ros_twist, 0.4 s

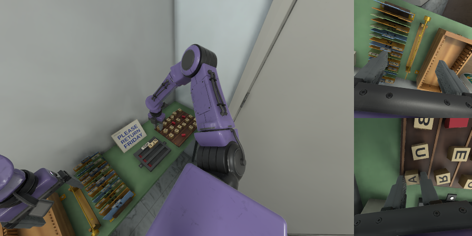R 465 -430 25, 1 0 -100, -99 -16 -1, 30. L 420 59 212, 0 0 -100, 0 100 0, 94. Base. Head -58 46. Camera 93 -69 632, 37 -59 -72, -85 -53 0

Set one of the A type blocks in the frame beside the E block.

right_twist: {linear: {x: 0.000, y: -0.001, z: 0.007}, angular: {x: 0.00, y: 0.00, z: 0.00}}
right_gripper: {position: 0.013}
left_twist: {linear: {x: 0.000, y: 0.000, z: 0.000}, angular: {x: 0.00, y: 0.00, z: 0.00}}
left_gripper: {position: 0.094}
cmd_vel: {linear: {x: 0.000, y: 0.000}, angular: {z: 0.000}}
head: {pan: 0.00, tilt: 0.00}
